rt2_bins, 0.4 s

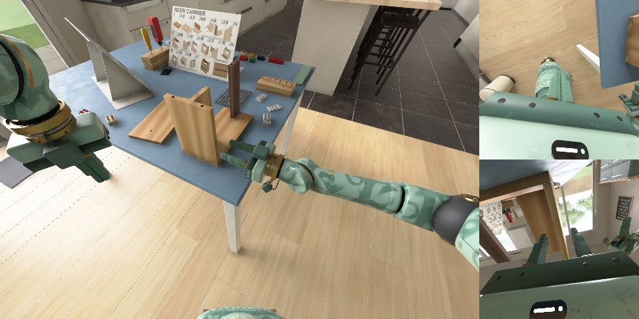R 543 29 101, 43 90 0, -90 43 0, 45. L 401 280 181, 0 -1 -100, 51 -86 1, 0. Base. Head 0 50. Camera 191 0 480, 64 0 -77, 0 -100 0

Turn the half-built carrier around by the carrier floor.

0 129 130 128 128 128 128 151 128 128 128 128 128 128 243 128 128 128 128 128
